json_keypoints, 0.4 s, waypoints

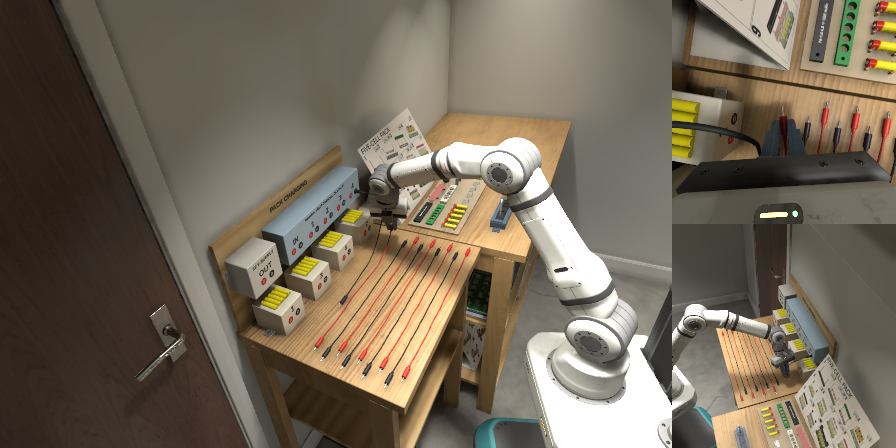R 522 -424 64, -5 -34 -94, -99 14 0, 10. Base. Camera 454 681 821, 18 -81 -55, -98 -14 -12
{"arm": {"points": [527.5, -382.5, 176.7, 536.4, -425.7, 64.1, 507.1, -421.5, 64.0]}, "base": [0.0, 0.0, 0.000]}

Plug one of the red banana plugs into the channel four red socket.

{"arm": {"points": [520.9, -360.6, 244.7, 543.6, -396.9, 132.1, 524.4, -403.3, 132.1]}, "base": [0.1, 0.0, 0.000]}
